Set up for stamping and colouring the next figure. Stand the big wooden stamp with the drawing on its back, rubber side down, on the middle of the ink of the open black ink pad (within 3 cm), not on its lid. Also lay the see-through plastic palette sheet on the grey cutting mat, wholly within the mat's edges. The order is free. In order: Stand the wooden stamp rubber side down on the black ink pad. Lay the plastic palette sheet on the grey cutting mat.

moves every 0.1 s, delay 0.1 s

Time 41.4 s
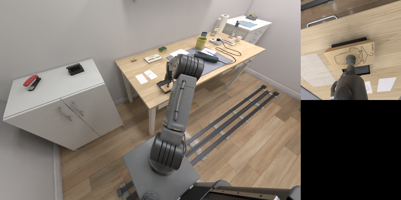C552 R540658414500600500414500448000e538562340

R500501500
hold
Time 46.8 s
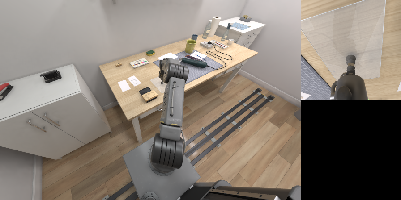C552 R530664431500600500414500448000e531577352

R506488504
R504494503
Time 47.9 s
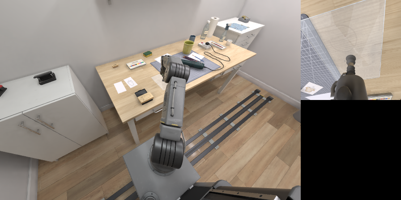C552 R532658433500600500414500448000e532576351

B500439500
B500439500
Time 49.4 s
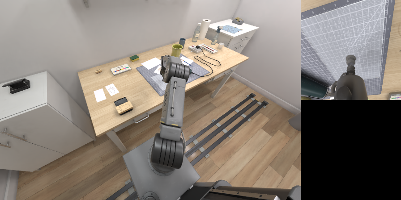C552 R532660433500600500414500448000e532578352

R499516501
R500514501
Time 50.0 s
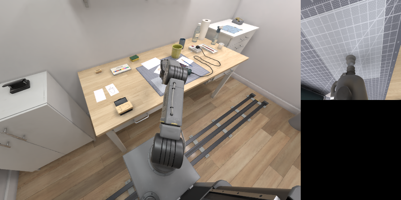C552 R532667434500600500414500448000e532582354

R500501500500500500530
hold
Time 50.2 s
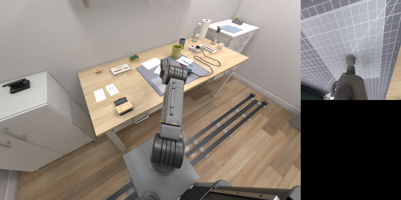C552 R532667434500600500414500448000e532582354

hold
hold
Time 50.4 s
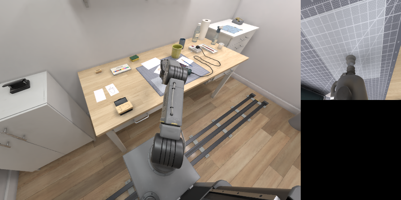C552 R532667434500600500414500448040e532582354

hold
hold
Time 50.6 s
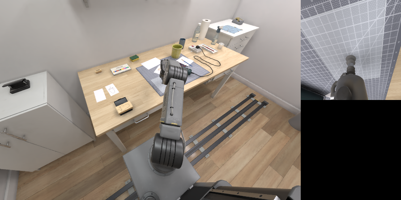C552 R532667434500600500414500448040e532582354

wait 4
R500498500
R500493500
R500484499
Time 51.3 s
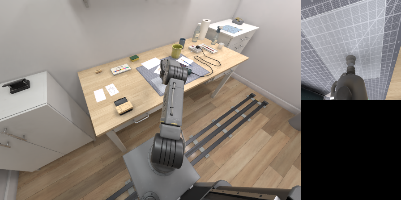C552 R532666433500600500414500448040e532581353

R500474498
R501464494
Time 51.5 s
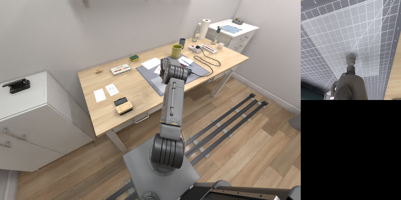C552 R532663433500600500414500448040e532580353

R502457489
R502457483
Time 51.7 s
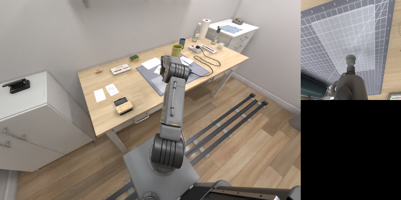C552 R532656432500600500414500448040e532575350

R503463478
R503472478
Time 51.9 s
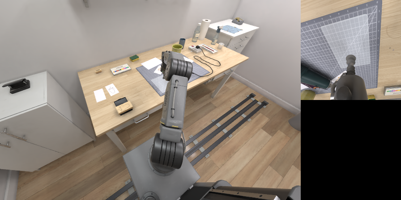C552 R532644427500600501414501448040e532564343

R502482484
R501490491
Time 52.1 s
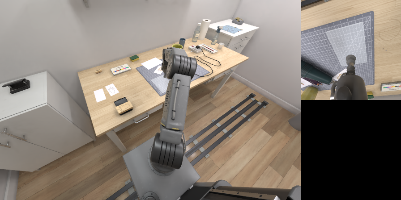C552 R533639423500600501414501448040e532559340

R501496496
hold
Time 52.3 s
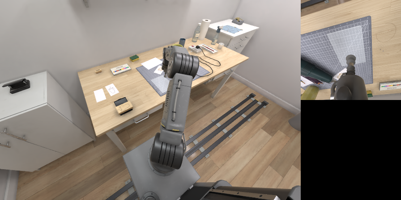C552 R533637421500600501414500448040e532558339

hold
hold
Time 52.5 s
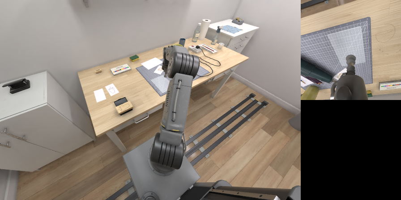C552 R533637421500600500414500448040e532558339

hold
hold
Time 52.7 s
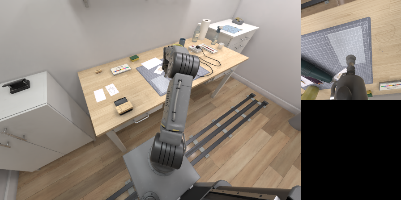C552 R533637421500600500414500448040e532558339

hold
hold
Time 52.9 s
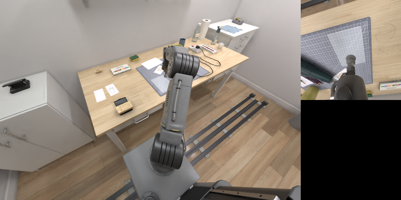C552 R533637421500600500414500448040e532558339

hold
hold
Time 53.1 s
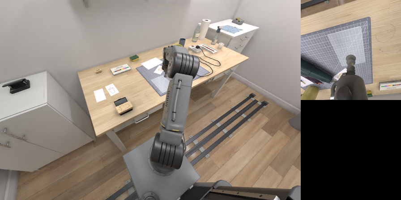C552 R533637421500600500414500448040e532558339

done
